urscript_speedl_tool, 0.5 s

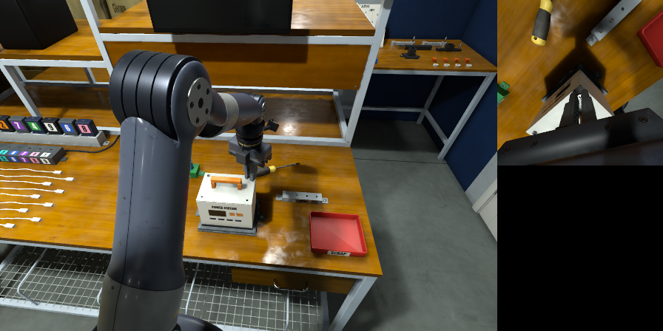R -9 560 556, -1 100 -2, 84 0 -54, 8. Base. Camera 710, -2 68 73, 100 3 0

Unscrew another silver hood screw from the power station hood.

speedl(in_tool([0.000, 0.000, 0.000, 0.02, -0.01, 1.10]), a=5)
rq_move(203)
set_base([0.000, 0.000, 0.000])
